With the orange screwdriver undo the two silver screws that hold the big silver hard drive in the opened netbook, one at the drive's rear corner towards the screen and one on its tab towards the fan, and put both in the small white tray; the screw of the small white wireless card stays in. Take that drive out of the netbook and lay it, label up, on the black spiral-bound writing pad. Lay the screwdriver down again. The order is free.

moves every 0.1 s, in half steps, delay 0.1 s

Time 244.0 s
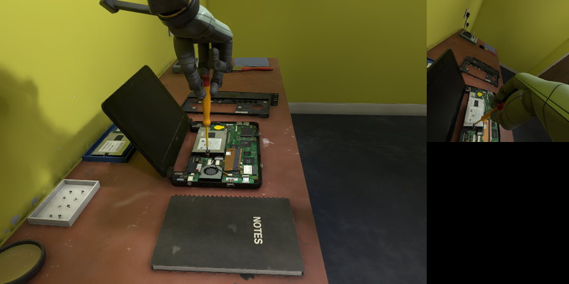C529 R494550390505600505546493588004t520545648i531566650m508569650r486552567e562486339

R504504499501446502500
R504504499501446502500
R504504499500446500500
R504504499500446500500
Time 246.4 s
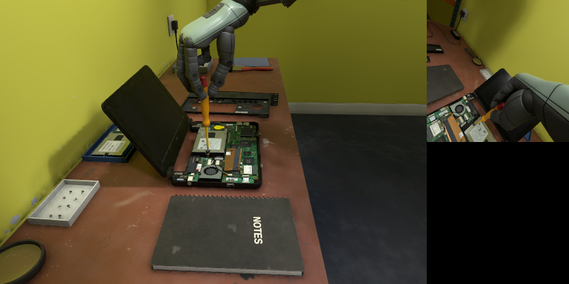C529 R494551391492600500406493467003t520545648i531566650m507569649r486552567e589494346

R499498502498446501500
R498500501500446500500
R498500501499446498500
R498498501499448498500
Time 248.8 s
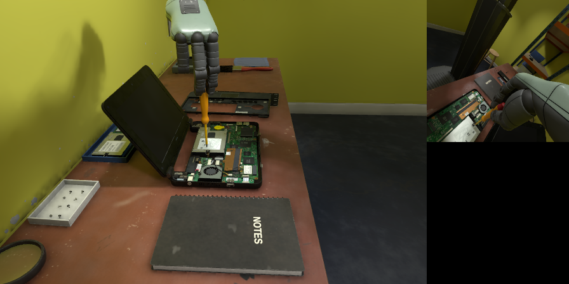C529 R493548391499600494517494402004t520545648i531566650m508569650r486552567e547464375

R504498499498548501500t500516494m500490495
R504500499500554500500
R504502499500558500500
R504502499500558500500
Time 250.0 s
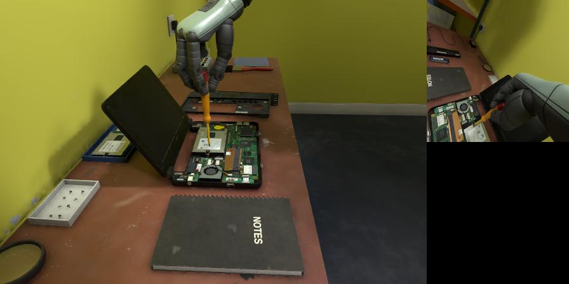C529 R495548391494600498411493456004t520545648i531566650m508569649r486552567e583492352

R501500498502556501500
R501502498502556499500
R501502496502558499500
R499502496502558501500
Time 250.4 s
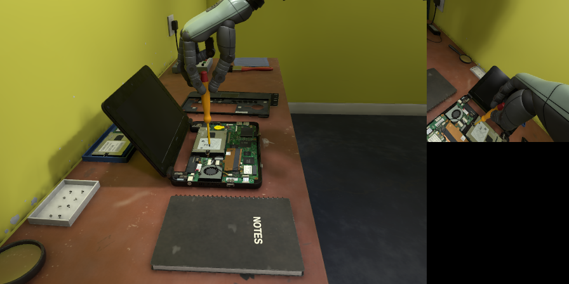C529 R495548391494600501400494498004t520545648i531566650m508569649r486552567e593496341

R499500498502554501500
R499500498502552499500
R499502498502550499500
R499502498500548500500
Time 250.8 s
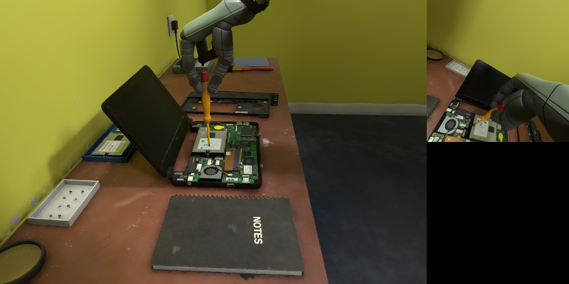C529 R495548391494600504408493539004t520545648i531566650m508569649r486552567e599497334

R498500499500548500500
R498500499502548499500
R498502499502548499500
R498502499500552500500
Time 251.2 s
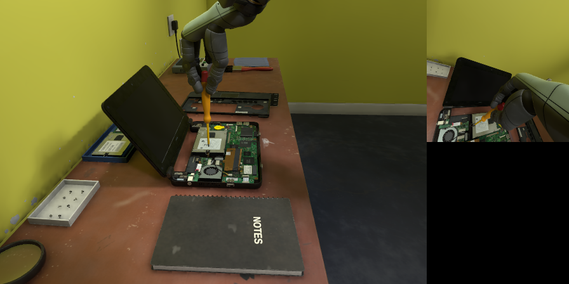C529 R495548390496600506428493569004t520545648i531566650m508569649r486552567e600497332

R497500497499554498500
R498498499499556498500
R498500499499558498500
R498500499502558499500
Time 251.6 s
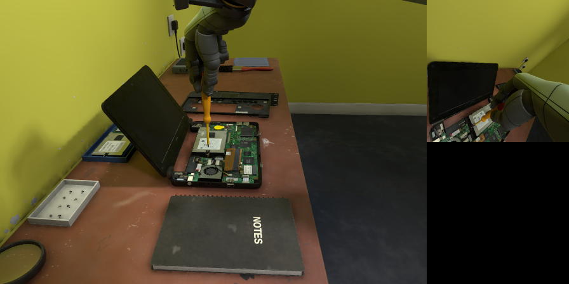C529 R494548390498600507463493593004t520545648i531566650m508569649r486552567e594496333

R496500499501558498500
R496500499499558498500
R496500501498558499500
R498500501498558499500
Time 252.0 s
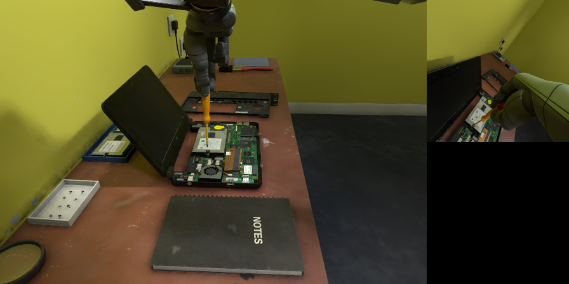C529 R494548390501600507507492599004t520545648i531566650m508569649r486552567e581494335

R498500501499558498500
R498500501499558498500
R498500499498558499500
R498500501498560499500
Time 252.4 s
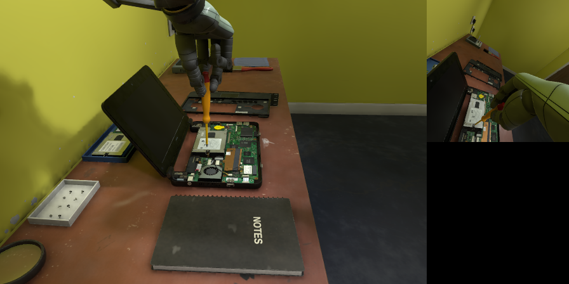C529 R494548390504600506549493587004t520545648i531566650m508569649r486552567e566488338

R499498502498560499500
R497498503498558499500
R499500502498558499500
R501498502498558499500
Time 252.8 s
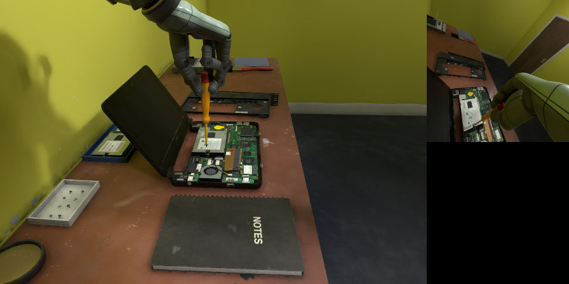C529 R493548390506600503582493557004t520545648i531566650m508569649r486552567e550479344

R501498502498558501500
R499500502498552501500
R499500502498544501500
R499500502498532501500
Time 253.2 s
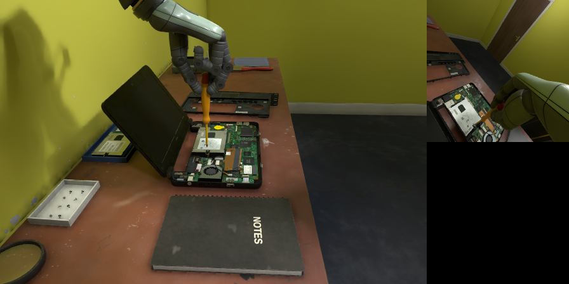C529 R493549391507600501598493519004t520545648i531566650m508569649r486552567e538467352

R500502500498520501500
R500502500498510501500
hold
hold
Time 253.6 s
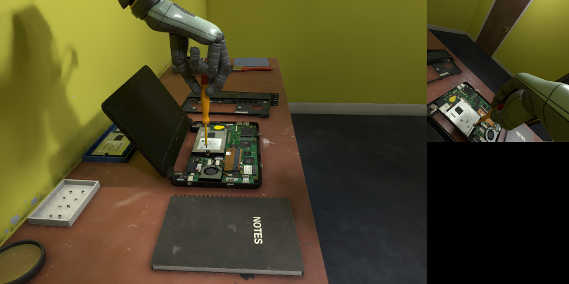C529 R493549391507600499600493505004t520545648i531566650m508569649r486552567e532460357

hold
R504502499
R506506498
hold
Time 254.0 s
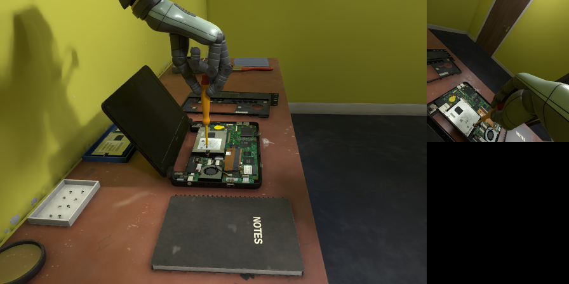C529 R493549391507600499600493505004t520545648i531566650m508569649r486552567e533460357

hold
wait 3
R500504500
R500506500
R500504500
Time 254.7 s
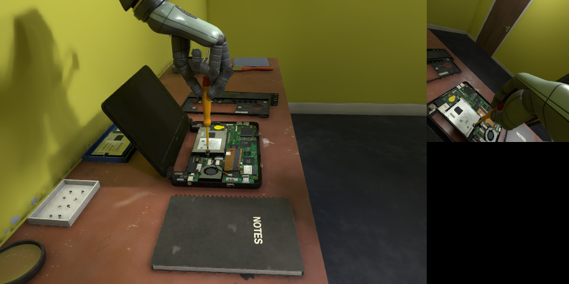C529 R494550391507600499600493506004t520545648i531566650m508569649r486552567e532460357

hold
hold
R500504500500496500500
R500504500500490500500
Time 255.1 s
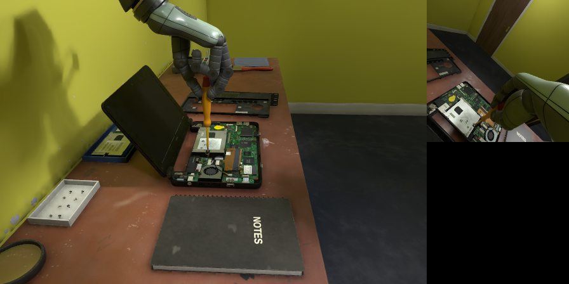C529 R494550391507600499600493506004t520545648i531566650m508569649r486552567e532459357

R502504499500482500500
R501504498500478500500
R501504498500476500500
R500504500500476500500
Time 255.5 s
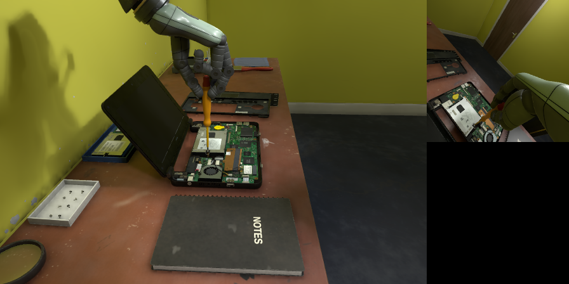C529 R494550391507600499598493519004t520545648i531566650m508569649r486552567e535464354

R500504500500476500500
R501504498500476500500t499515495i498491497m500491496
R501504498500476500500
R502504499502476499500
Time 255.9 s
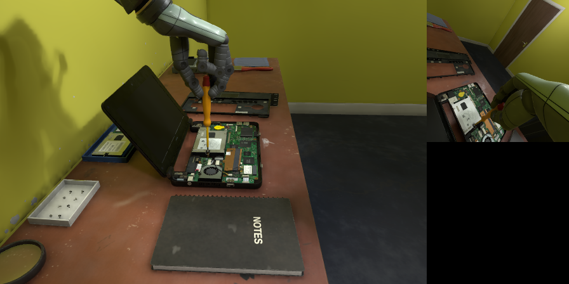C529 R494550391507600500593493537004t520545648i531566650m508569649r486552567e540470350

R500504500502480501500
R499504498501486502500
hold
R500504500500498500500
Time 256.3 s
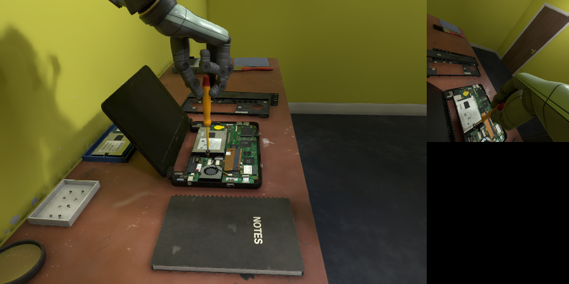C529 R494550390507600502587493548004t520545648i531566650m508569649r486552567e545475347

hold
hold
R500498500
R500492500500498500500
R500490500500494500500
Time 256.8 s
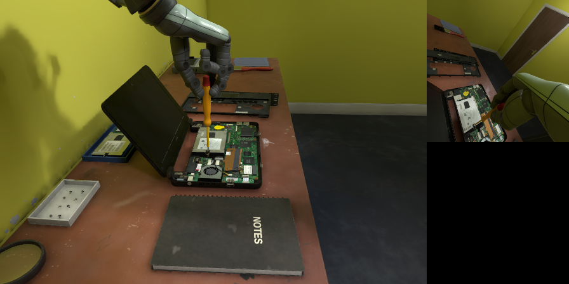C529 R494550391507600502587493548004t520544648i531566650m508569650r486552567e545475347

R499492498500486500500
R501496498500474500500
R502496499500464500500
R502498499500454500500
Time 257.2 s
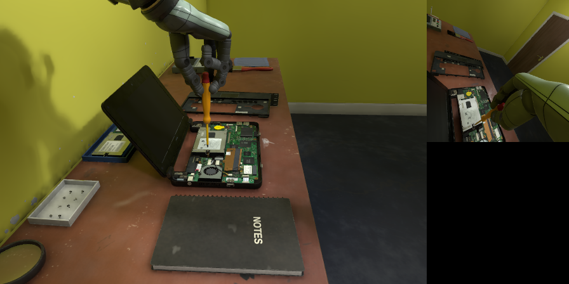C529 R494548390507600503579493561004t519544648i531565650m508569650r486552567e549478345

R502500499500446500500
R502500499502444501500
R502500499502444501500t501516494m499490495
R501502498500450500500
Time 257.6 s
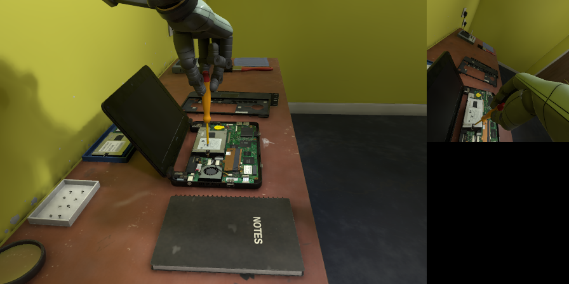C529 R494548391505600505548493587004t519544648i531565650m508569650r486552567e562486340

R502504499500460500500
R500506500501472502500
R500506500501482502500
hold
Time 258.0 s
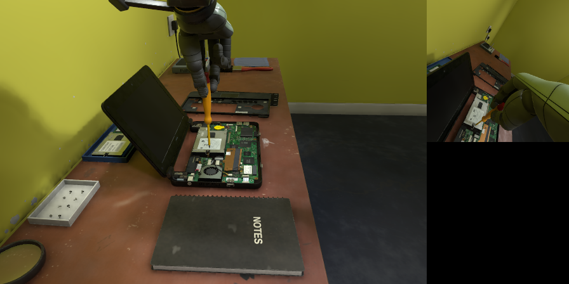C529 R494549390503600506523493597003t520545648i531566650m507569649r486552567e572491337

R502500499500498500500
hold
R500500500
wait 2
R496502501
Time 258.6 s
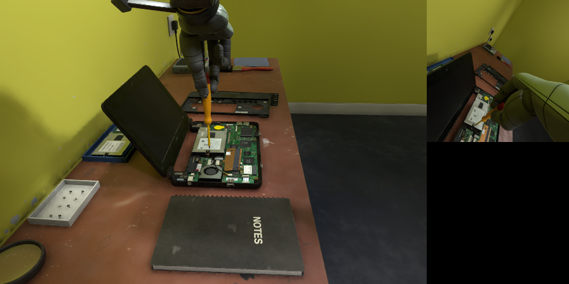C529 R494549390503600506521493598003t520545648i531566650m507569649r486552567e574492337

R493504504
R495504503
R498502501
hold
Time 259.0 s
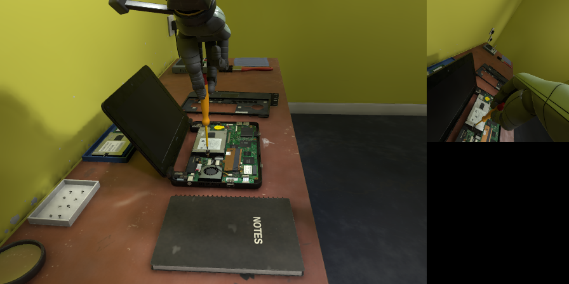C529 R493550391503600506521493598003t520545648i531566650m507569649r486552567e573491337

hold
hold
R502500499
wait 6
R500502500
R500506500
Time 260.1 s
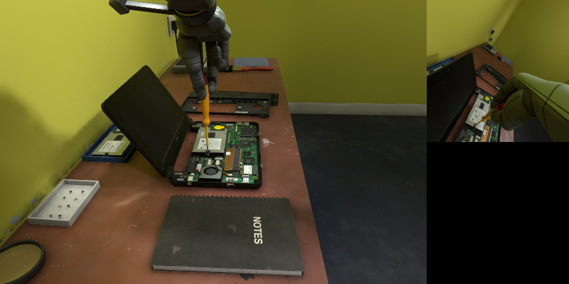C529 R493550391503600506521493598003t520545648i531566650m507569649r486552567e573491337

hold
Rt501516495i497491496
hold
hold
R502504499500490500500
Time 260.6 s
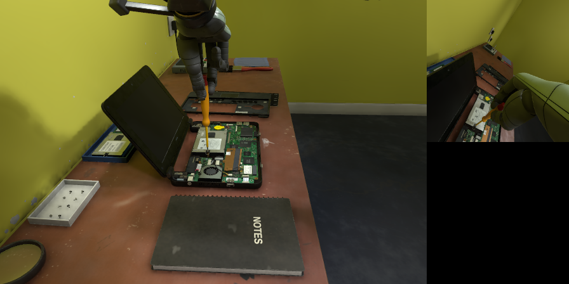C529 R493550391503600506521493598004t519545648i530566650m507568649r486552567e573491337

R502504499500480500500
R504504499500472500500
R504504499500464500500
R504504499500458500500
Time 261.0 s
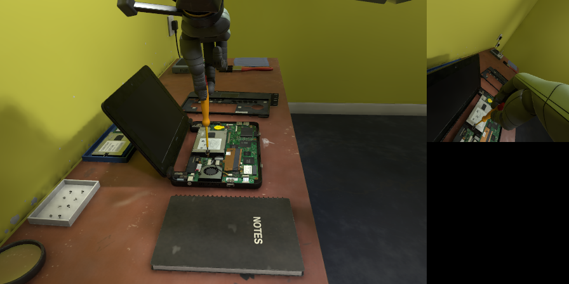C529 R493550391502600507504493600004t519545648i530566650m507568649r486552567e577493336

R502504499501458502500
R501504498501458502500
R501504498500458500500
R504504499500458500500
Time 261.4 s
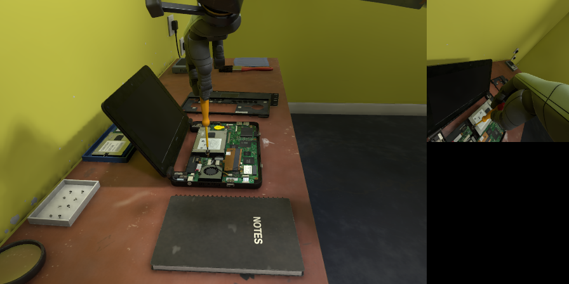C529 R493550390500600507473493596004t520545648i530566650m507568649r486552567e587495335

R504504499500460500500
R502504501501468502500
R502504499501476502500
R502504499500486500500
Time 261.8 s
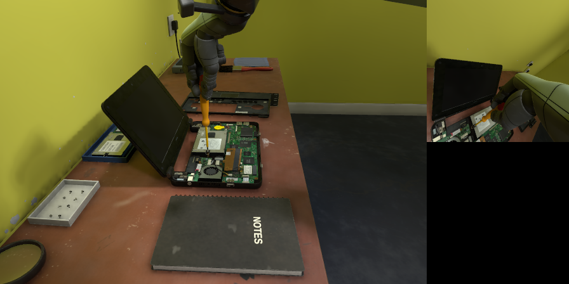C529 R493550390498600507449493586004t520545648i530566650m507568649r486552567e594496334

hold
hold
R502504499500490500500
R502504499500478500500
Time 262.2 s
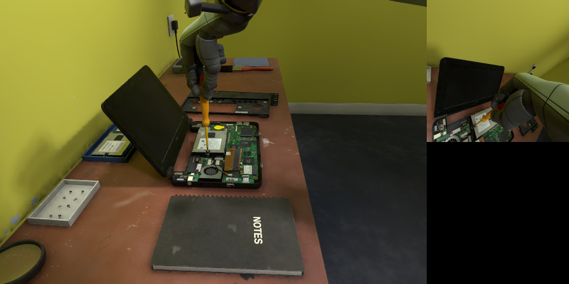C529 R493550390497600507445493583004t520545648i530566650m507568649r486552567e596496333

R502504499500466500500
R504504499500456500500
R504504501498452501500
R502504501498450501500
